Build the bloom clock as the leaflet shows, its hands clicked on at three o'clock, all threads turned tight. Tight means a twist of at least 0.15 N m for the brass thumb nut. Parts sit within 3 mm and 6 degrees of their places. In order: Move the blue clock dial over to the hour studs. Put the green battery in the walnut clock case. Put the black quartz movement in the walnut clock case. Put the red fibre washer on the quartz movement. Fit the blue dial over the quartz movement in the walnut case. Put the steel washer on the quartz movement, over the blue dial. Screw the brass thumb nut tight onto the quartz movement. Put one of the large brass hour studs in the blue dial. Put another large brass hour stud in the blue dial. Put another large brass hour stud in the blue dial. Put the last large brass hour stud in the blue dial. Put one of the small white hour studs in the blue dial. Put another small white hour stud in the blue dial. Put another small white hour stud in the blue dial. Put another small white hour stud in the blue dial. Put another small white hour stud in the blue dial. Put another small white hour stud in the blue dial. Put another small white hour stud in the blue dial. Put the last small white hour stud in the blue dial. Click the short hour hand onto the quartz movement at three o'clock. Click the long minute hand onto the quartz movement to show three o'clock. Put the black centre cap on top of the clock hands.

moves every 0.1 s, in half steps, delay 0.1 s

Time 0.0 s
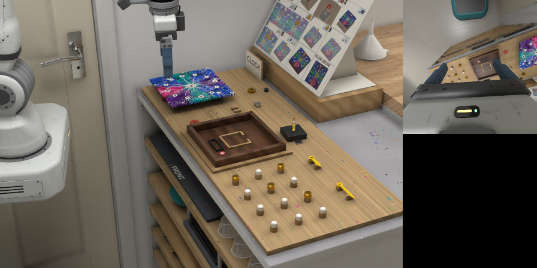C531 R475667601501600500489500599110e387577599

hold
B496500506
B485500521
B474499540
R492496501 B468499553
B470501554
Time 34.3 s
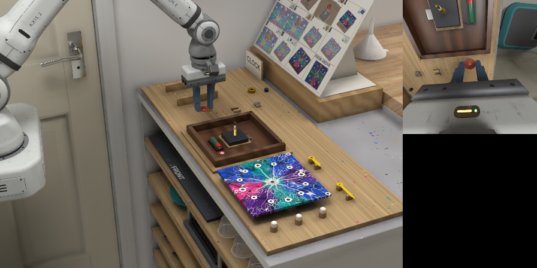C531 R498724652500600500408500462027e431606626

R573484421
R564490430
R551498443
R539504459
R524506476
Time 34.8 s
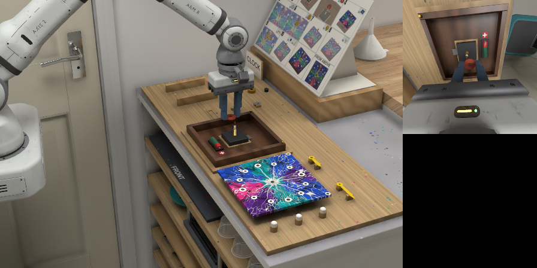C531 R514721634499600500408499462027e439610617

R511504491
hold
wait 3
R498500500
R498502502
R498506504
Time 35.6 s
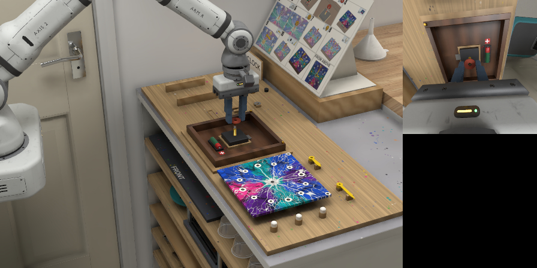C531 R516722632500600500408500462027e441612615

R498510504
R500510502
R500510500
R500510500
R498512498
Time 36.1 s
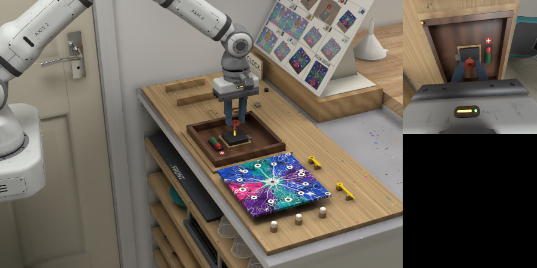C531 R516725633500600500408500462027e442613616

R500512500
R500510500
R500510500
R500512500
R500512500
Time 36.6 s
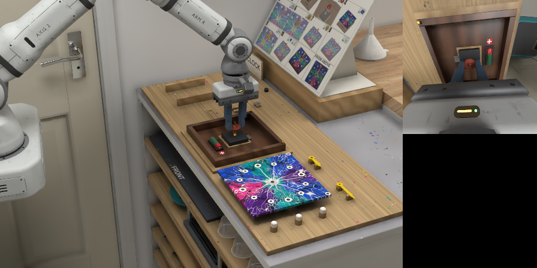C531 R516728633500600500408500462027e443614616

R500512500
R500514500
R500510500
R498510500
R500510500
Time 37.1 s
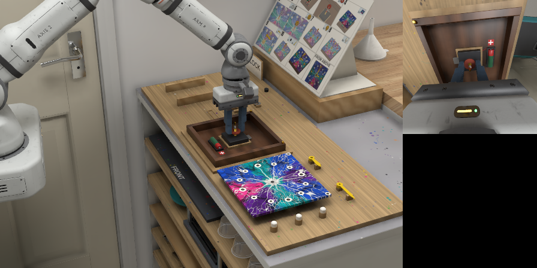C531 R516731633500600500408500462027e444616616

R500512500
R500510500
R498508498
hold
R500502500
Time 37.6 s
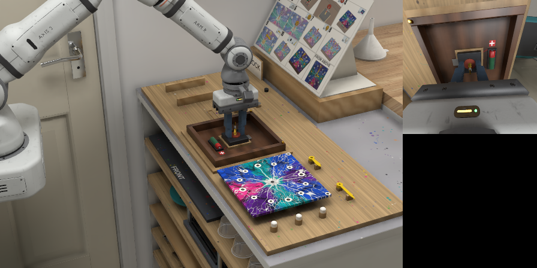C531 R516733633500600500408500462027e445617617

R500502500
hold
R500500500500500500513
hold
hold
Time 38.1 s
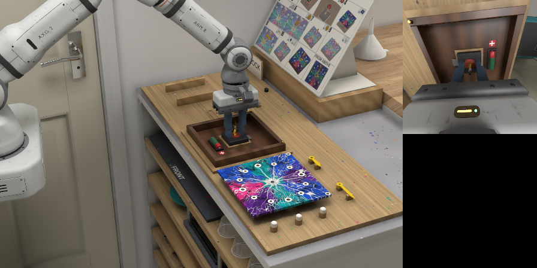C531 R516734633500600500408500462030e445617617

hold
hold
hold
R499492488499498492500
R495478468498496478500
R493464446497494466500
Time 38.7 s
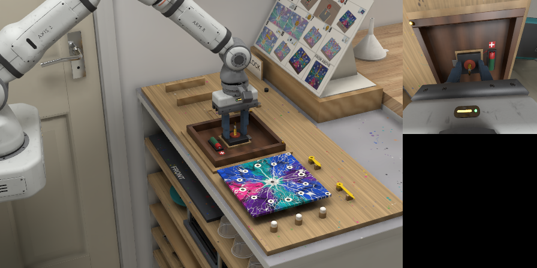C531 R516733631504600499408503461040e444616616

R492456434496492458500
R492456426498490452500
R489456421501488448500
R487458417505488447500
R487462419508490451500
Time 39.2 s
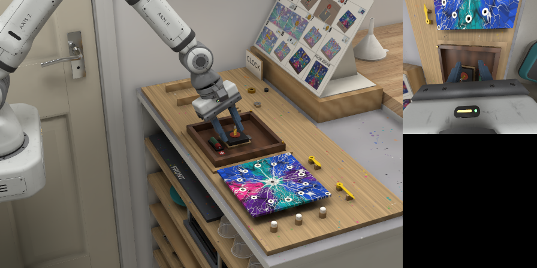C531 R514722613543590501420539454040e430600607

R487468421512490453500
R487474415518490452500
R484480409524492452500
R484486409530494451500
R482494413534496453500
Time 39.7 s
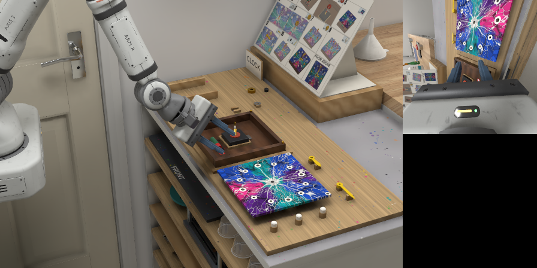C531 R510715591576563517448574457040e423595590

R483500417538496455500
R483506419538498457500
R483510423539498459500
R486512431537496459500
R487514439533494461500
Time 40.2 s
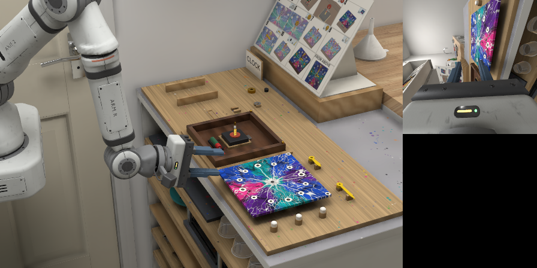C531 R505716570592521534483597486040e432610563

R488514453525496468500
R492508475515498483500
R497502492
hold
hold
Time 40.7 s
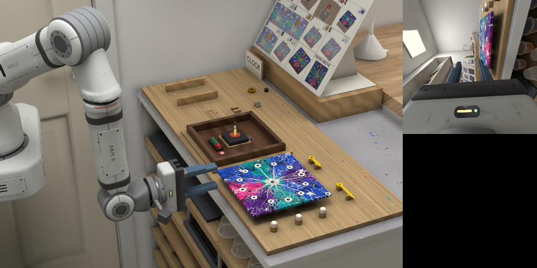C531 R502718562592499538501600500040e437627548

hold
hold
R500500500500500500476
hold
hold
hold
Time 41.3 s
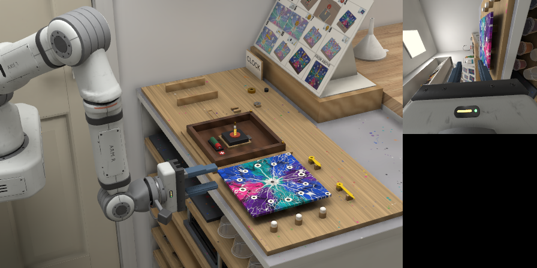C531 R502718562592499538501600500033e437627548

hold
hold
R502504502
R508520503
R514540505498500500500
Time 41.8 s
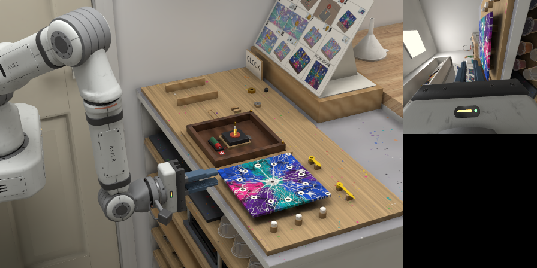C531 R503719562592499538501600500016e437627548

R523556506
R531560509
R543550514
R550532518500502500500
R544514518
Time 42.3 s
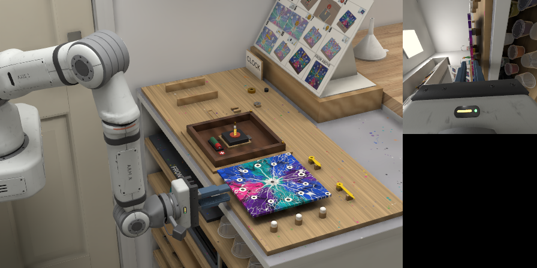C531 R511732564592499538501600500016e445639548

R529502514
R512500505
hold
R500500500
hold
R500498500500500500484
hold
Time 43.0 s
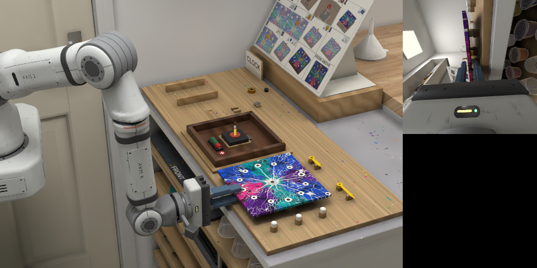C531 R516733567593500537501600500016e448642552

hold
hold
hold
hold
R500496500
R498482502
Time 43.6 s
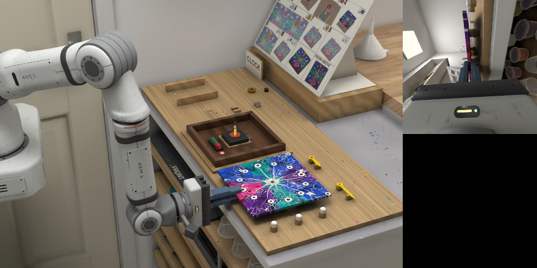C531 R516733566593500537501600500006e448641552

R497468508
R490462529
R482464552
R474466574
R470468589
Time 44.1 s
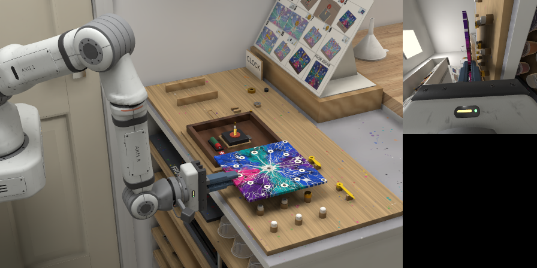C531 R514726574593500537500600499006e447634557

R466474599
R465480605
R463486608
R463490606502496500500
R465496601
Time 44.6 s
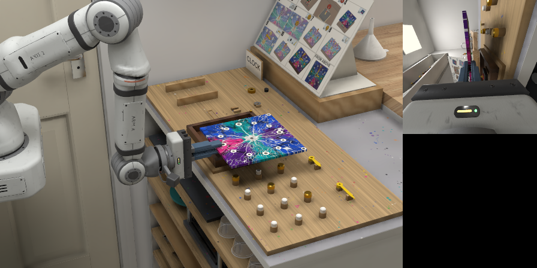C531 R505720600593500537500600499006e451627576

R468498593
R473498581
R478498566
R482498548
R489500533
